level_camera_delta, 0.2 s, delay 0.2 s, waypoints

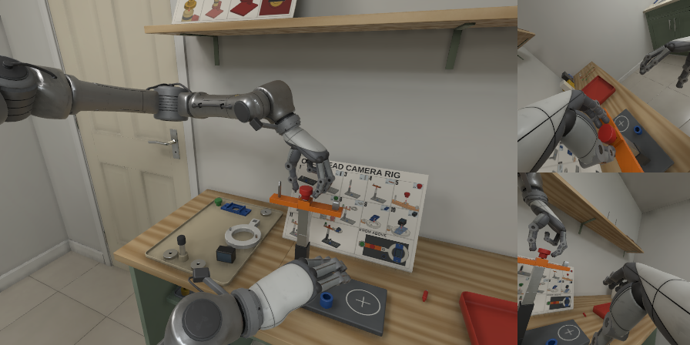R 91 399 417, 49 66 57, 76 -64 10, 104, tips 9 -10 133, 25 112 135, 6 113 135, -11 113 131. L 115 313 649, -1 100 0, -86 -1 51, 41, tips 14 -23 134, 26 -79 136, 6 -80 135, -11 -44 69. Base. Camera 624, 0 38 92, 100 1 0

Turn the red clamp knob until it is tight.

R500500500500500499500t500500500i500500500m500500500r500500500 L501500500500408499491t501496500i500506500m500505500r500501502 B500500501
